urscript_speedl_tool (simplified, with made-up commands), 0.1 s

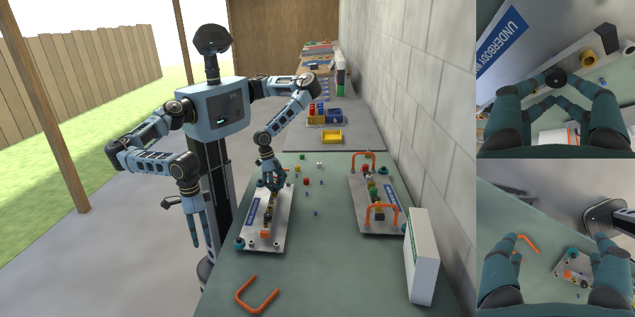R -194 577 747, 1 100 0, -26 0 97, 112, tips 18 -65 131, 19 65 131, -19 65 131, -19 -65 131. L 87 680 1113, 20 95 -23, 77 0 64, 27, tips 19 22 130, 19 -21 131, -19 -7 127, -19 7 127. Base. Camera 1607, -5 43 90, 99 12 0

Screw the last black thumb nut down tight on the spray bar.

right: speedl(in_tool([0.000, 0.000, 0.000, 0.00, 0.00, 0.00]), a=5)
right: rq_move(0)
right: set_thumb([0.000, 0.000, 0.000])
right: set_index([0.000, 0.000, 0.000])
right: set_middle([0.000, 0.000, 0.000])
right: set_ring([0.000, 0.000, 0.000])
left: speedl(in_tool([0.002, 0.007, 0.001, -0.13, 0.00, -0.50]), a=5)
left: rq_move(171)
left: set_thumb([0.000, 0.035, 0.006])
left: set_index([0.000, -0.033, 0.001])
left: set_middle([0.000, -0.068, 0.017])
left: set_ring([0.000, 0.068, 0.016])
set_base([0.000, 0.000, 0.00])
